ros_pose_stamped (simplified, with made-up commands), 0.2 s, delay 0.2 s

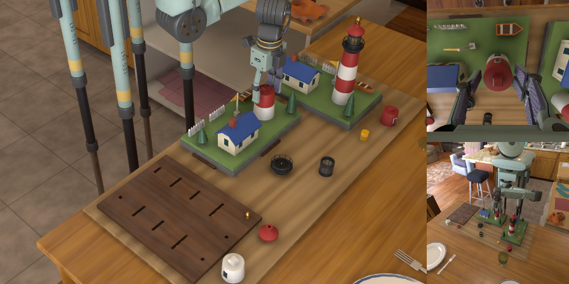R 512 24 119, 0 0 -100, 4 100 0, 62. Base. Camera 1171 -940 996, -49 55 -68, 75 66 0
pose: {position: {x: 0.5118, y: 0.0239, z: 0.1193}, orientation: {x: -0.022, y: -1.000, z: 0.000, w: 0.001}}
gripper: {position: 0.0622}
base: {forward: 0.0000, left: 0.0000, turn_left: 0.000}

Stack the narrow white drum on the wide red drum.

pose: {position: {x: 0.5118, y: 0.0239, z: 0.1353}, orientation: {x: -0.022, y: -1.000, z: 0.000, w: 0.001}}
gripper: {position: 0.0633}
base: {forward: -0.0001, left: -0.0001, turn_left: 0.000}
